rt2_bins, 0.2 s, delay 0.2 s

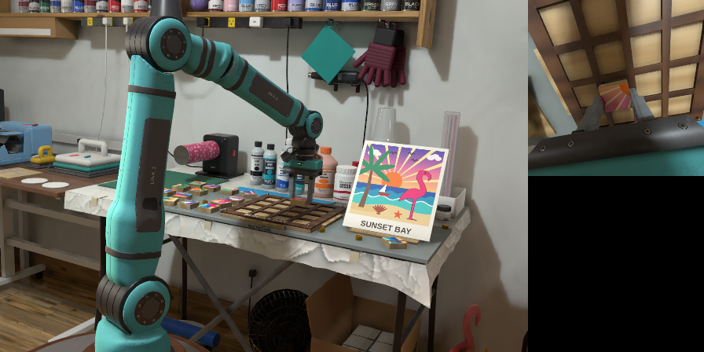R 630 72 68, 0 0 -100, -44 90 0, 47. Camera -438 -1140 440, 59 78 -19, 80 -60 5

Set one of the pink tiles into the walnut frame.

0 128 128 128 128 128 128 166
